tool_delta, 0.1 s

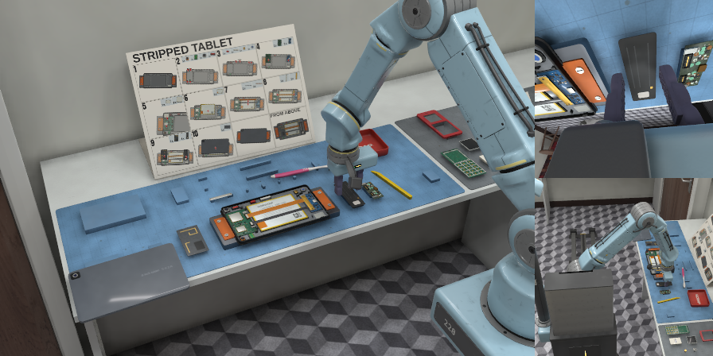R 148 847 1082, 0 100 0, 92 0 39, 37. Base. Camera 877, -1 60 80, 100 2 0

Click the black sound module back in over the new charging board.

R501502505500500501500 B500500500
